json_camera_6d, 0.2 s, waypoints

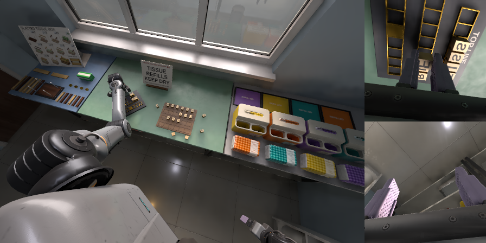R 346 527 603, 0 41 91, -71 -65 29, 94. L -415 -177 948, 0 40 91, -53 -77 34, 23. Base. Head 45 66. Camera 1652, 0 -41 -91
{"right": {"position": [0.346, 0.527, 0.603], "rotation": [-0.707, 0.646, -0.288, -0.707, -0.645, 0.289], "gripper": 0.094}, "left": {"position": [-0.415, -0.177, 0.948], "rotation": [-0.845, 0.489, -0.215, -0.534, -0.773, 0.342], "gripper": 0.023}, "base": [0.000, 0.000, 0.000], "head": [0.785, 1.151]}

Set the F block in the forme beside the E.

{"right": {"position": [0.346, 0.527, 0.602], "rotation": [-0.707, 0.646, -0.288, -0.707, -0.645, 0.289], "gripper": 0.094}, "left": {"position": [-0.414, -0.170, 0.964], "rotation": [-0.845, 0.490, -0.214, -0.535, -0.773, 0.341], "gripper": 0.000}, "base": [0.000, 0.000, 0.000], "head": [0.784, 1.152]}
